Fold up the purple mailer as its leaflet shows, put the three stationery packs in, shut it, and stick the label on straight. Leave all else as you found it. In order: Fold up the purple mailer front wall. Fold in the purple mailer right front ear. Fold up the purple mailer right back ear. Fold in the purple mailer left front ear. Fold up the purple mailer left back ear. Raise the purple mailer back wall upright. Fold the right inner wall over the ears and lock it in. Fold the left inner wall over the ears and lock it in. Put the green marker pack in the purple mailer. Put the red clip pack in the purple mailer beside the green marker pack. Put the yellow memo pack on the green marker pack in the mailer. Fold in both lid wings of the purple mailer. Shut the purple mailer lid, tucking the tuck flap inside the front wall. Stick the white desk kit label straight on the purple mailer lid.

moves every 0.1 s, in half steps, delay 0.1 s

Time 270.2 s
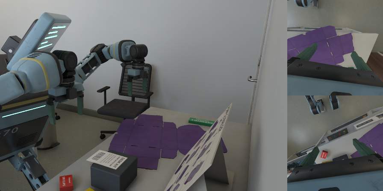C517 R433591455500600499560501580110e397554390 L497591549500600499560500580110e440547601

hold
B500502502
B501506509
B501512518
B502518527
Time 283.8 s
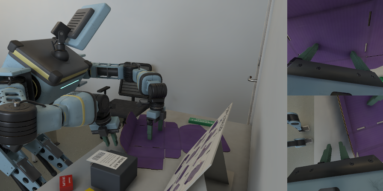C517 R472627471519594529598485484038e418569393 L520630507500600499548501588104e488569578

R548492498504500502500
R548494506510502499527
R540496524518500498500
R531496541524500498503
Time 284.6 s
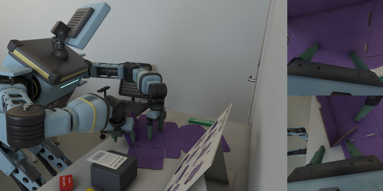C517 R486625483515586548598492483056e429573399 L520630507500600499548501588104e488569578

R506498525501494508500
R507498517501496508490
R505498510501496508490
R505498506501496506490
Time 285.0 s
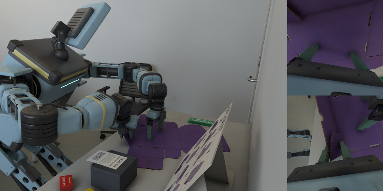C517 R488624488509587549599498487028e433573403 L520630507500600499548501588104e488569578

R502502504500498504490
R500500502
R497492494500500504508 L500516500
R495474484500498502500
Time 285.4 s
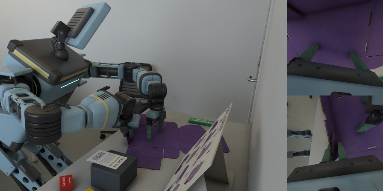C517 R488623488507587549599499488018e434572403 L520630507500600499548501587104e488569578

R501438468500496500500
R510418453496490500492
R527432438491470493493e502466502
R544464430483446488491e515476513
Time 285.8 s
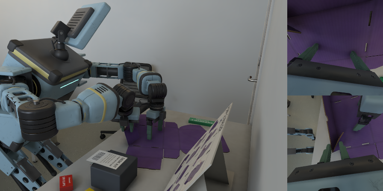C517 R489610481504588548600498494019e432566402 L520630507500600499548501588104e488569578

R559498427479430484500e535488531
R568518428475420482493
R574536434474416480500
R581546441474416480493
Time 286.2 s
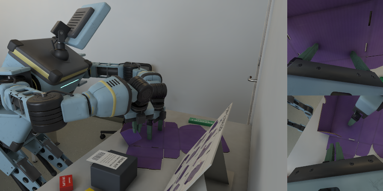C517 R502609465493594533588490547007e441565410 L520630507500600499548501588104e488569578

R585552447474416480500
R586556453472416477500
R589562464472416477500
R586564475474422480500
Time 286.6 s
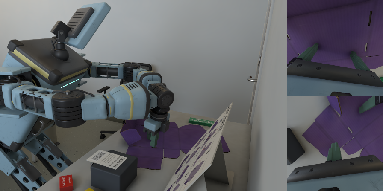C517 R519620454494599511541493591000e452568425 L520630507500600499548500588104e488569578

R557552489483450486500
R522536496
R506526497
R502524498
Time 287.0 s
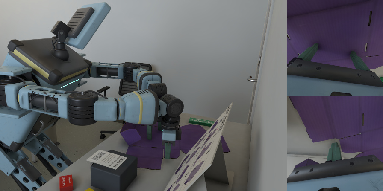C517 R529629452500600501512500599000e455571431 L520630507500600499548501588104e488569578

R502516500
hold
hold
R506508505500498500500
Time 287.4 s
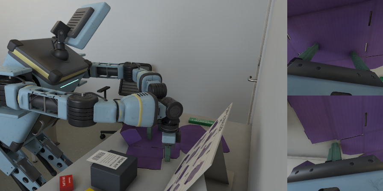C517 R529630452500600500512500599000e455572431 L520630507500600499548501588104e488569577

R509508509
R515506511500498500500
R517504514
R515502513
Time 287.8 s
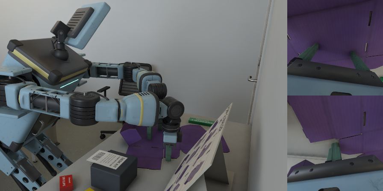C517 R531630454499600499511501599000e457572435 L520630507500600499548501588104e488569578

R513498511
R511486511502498498500
R507468513
R506454521504500498500
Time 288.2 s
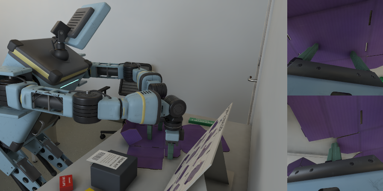C517 R532627455500600500510500599000e458570437 L520630507500600499548501588104e488569578

R505450533508500499500
R508458547516500497500
R507472559524498498500
R508490567534498497500
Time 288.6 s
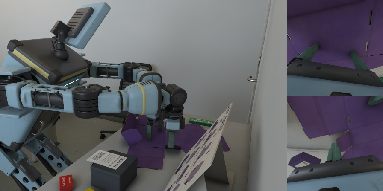C517 R533617463501600510510490599000e458567438 L520630507500600499548501588104e488569578

R508504567541500495500
R507510557549502496500
R507518555553500494500
R508530551547500496500
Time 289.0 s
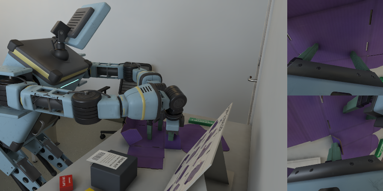C517 R534619476504590543509457590000e457574436 L520630507500600499548501588104e488569578

R506538545536500497500
R505544535520500498500
R504542522
R503526512
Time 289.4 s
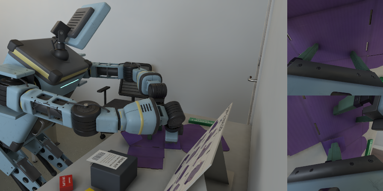C517 R535627484506582557508442581000e457583437 L520630507500600499548501588104e488569578

R499506506
R483490509496500502500e492488475
R465476511492500501500
R449474504488500501500
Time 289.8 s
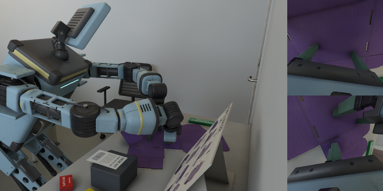C517 R532626485506583555508444583000e456582435 L520630507500600499548501588104e488569578

R446482497488500501500 L498508502500504500493
R464494497 L493470511498518498500
R490498499498500502500 L486424525495534494478
R500498502 L476404540493538489500e502446572
